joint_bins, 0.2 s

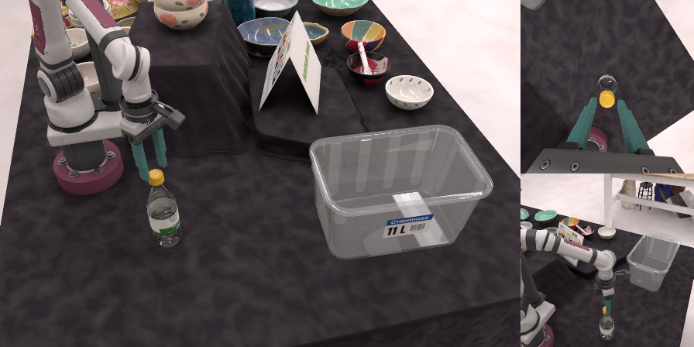R joints -32 7 111 -20 72 150, 280 177 233, 1 1 -100, 67 -74 0, 38. Camera 1092 224 966, -70 15 -69, 22 98 -1

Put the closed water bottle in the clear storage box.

129 127 129 129 126 127 139
